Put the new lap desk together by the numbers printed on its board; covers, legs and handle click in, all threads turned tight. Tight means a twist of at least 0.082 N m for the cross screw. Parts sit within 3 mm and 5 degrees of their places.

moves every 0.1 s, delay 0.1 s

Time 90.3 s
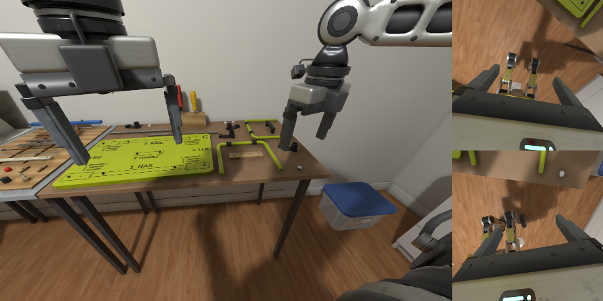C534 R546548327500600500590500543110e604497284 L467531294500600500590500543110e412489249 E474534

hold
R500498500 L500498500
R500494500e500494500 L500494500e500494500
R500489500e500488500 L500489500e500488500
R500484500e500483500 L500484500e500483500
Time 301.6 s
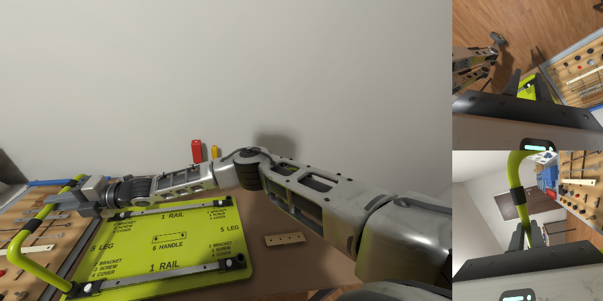C534 R393580308401502485502600500015e516558316 L384579237501600501425500567029e386530165 E474534

R500505500
R500507500
R500510500
R500512500
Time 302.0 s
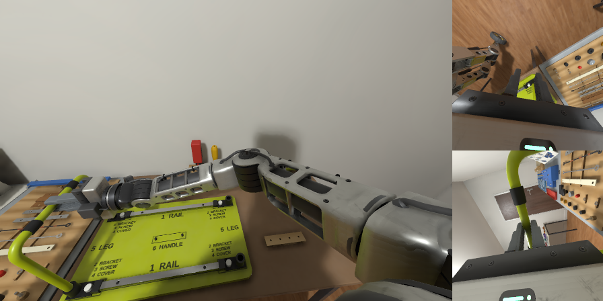C534 R392580308401500485500600500015e516559316 L384579237501600501425500567029e386530165 E474534

R500515500
R500517501
R501520501
R501522501
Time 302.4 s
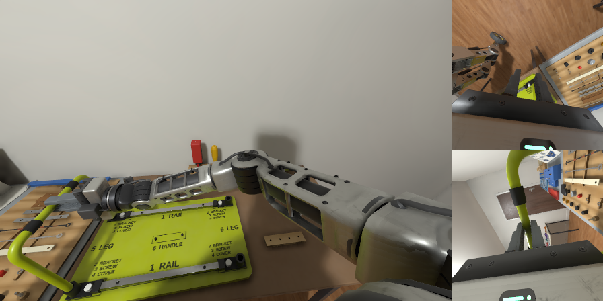C534 R392580308401497485497600500015e515559315 L384579238501600501425500567029e386530165 E474534

R501525501
R498501501500500500500
hold
hold
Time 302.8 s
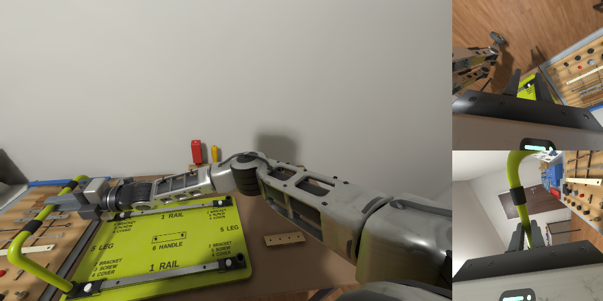C534 R392580307401496484496600499015e515560314 L384579237501600501425500567029e386530165 E475534

hold
hold
hold
hold
R501495501
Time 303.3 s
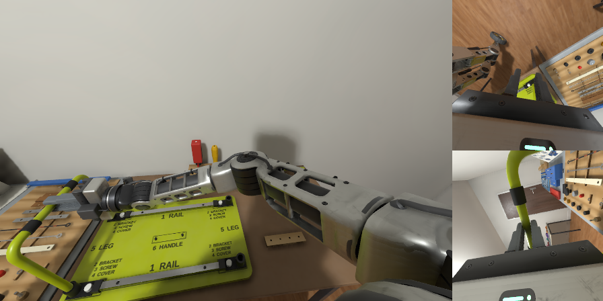C534 R392580307401496484496600499015e515560315 L384579237501600501425500567029e386530165 E475534

R501490501
R500490500
hold
hold
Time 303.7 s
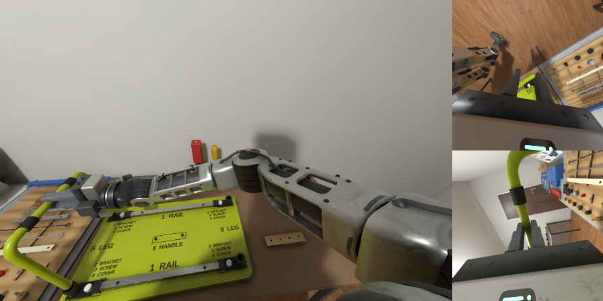C534 R392577308401497485497600499015e516559315 L384579237501600501425500567029e386530165 E474534

R500499500
R500499500500500500500
R501499500500501498500
R502499500500503496500
R501500500500502497500
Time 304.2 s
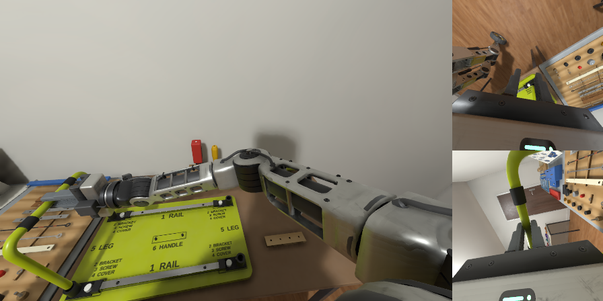C534 R392577308401499486499600500015e516559316 L384579237501600501425500567029e386530165 E475534

hold
R500499500
hold
hold
